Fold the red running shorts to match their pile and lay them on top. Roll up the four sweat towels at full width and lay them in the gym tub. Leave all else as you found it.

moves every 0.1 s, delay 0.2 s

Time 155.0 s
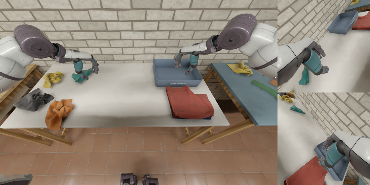C552 R561590367500600500448500585045t521525653i530591655m506591655e662553273 L428596359501600500452500412045t521475653i530409655m506409655e337565256 E500552

B500539500
B500539499
B499540499
B499541499
B500541500
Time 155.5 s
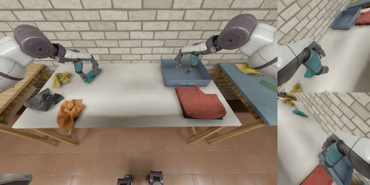C552 R561590367500600500448500585045t521525653i530591655m506591655e663553273 L428596359501600500452500412045t521475653i530409655m506409655e337565256 E500552

B500540500
B500540500
B500540499
B499540499
R500500500 B499540500
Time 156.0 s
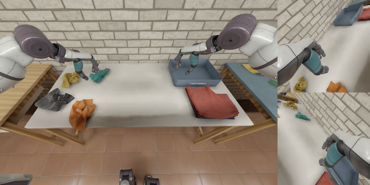C552 R561590367500600500448500585045t521525653i530591655m506591655e663552273 L428596359501600500452500412045t521475653i530409655m506409655e337565256 E500552

B500539500
B500538500
B500537500
B500536500
B499535499
